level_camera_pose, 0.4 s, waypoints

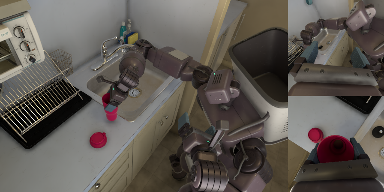R -126 708 636, -54 84 -6, -10 1 100, 74. L 195 499 364, 6 17 98, 89 43 -13, 94. Camera 1764, 4 72 70, 100 -6 0
R468677409446584494490501600074 L549625341506517598589543487094

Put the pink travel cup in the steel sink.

R473677445449584517533500594070
